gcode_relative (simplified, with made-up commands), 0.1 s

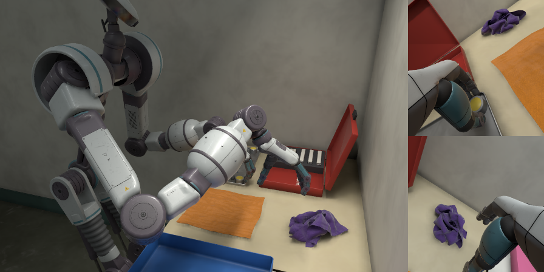R 695 -16 209, 0 0 -100, 100 0 0, 119, tips 21 -14 152, 30 130 154, 6 130 155. L 477 298 32, 4 0 -100, -100 0 -4, 39, tips 21 -29 153, 30 -90 154, 6 -88 154. Base. Camera 785 -1063 802, -30 87 -38, 94 33 0

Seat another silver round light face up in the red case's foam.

T2 G91 G1 X0.0 Y0.0 Z0.0 A0.0 B0.0 C0.0 S32.8
T2 M100 (index) 0.0 1.7 0.1
